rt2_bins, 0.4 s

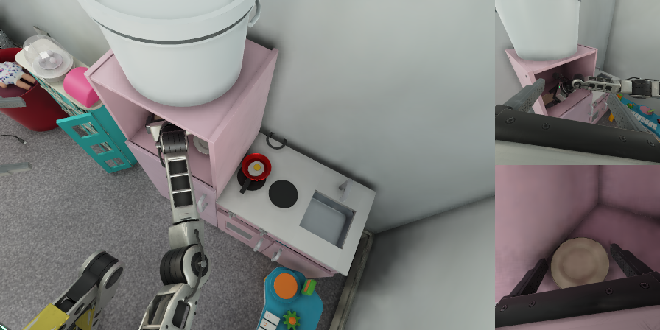R 658 153 610, 56 58 -59, 72 -69 0, 110. L 363 206 886, 70 -67 -23, -71 -67 -22, 110. Camera 328 -232 1331, 39 13 -91, 48 -87 8

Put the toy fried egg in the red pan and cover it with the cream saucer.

0 128 128 128 128 128 128 31 128 128 128 128 128 128 0
